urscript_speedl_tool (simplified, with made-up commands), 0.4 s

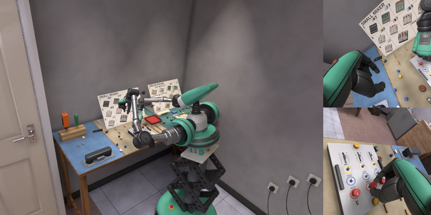R -110 999 1578, -2 100 -1, -9 -1 -100, 5, tips 15 33 124, 16 60 126, 7 45 62, -11 43 56, -22 42 51. L -199 774 1417, 0 100 0, 67 0 -75, 13, tips 16 -27 124, 15 -67 125, 6 -44 74, -10 -40 66, -21 -39 59. Base. Camera 1065, 4 45 89, 100 -8 0

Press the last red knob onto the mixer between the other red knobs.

right: speedl(in_tool([-0.003, 0.003, 0.011, 0.00, 0.00, 0.00]), a=5)
right: rq_move(255)
right: set_thumb([0.000, 0.000, 0.000])
right: set_index([0.000, 0.000, 0.000])
right: set_middle([0.000, 0.000, 0.000])
right: set_ring([0.000, 0.000, 0.000])
right: set_little([0.000, 0.000, 0.000])
left: speedl(in_tool([0.000, 0.000, 0.000, 0.00, 0.00, 0.00]), a=5)
left: rq_move(219)
left: set_thumb([0.000, 0.000, 0.000])
left: set_index([0.000, 0.000, 0.000])
left: set_middle([0.000, 0.000, 0.000])
left: set_ring([0.000, 0.000, 0.000])
left: set_little([0.000, 0.000, 0.000])
set_base([0.000, 0.000, 0.000])
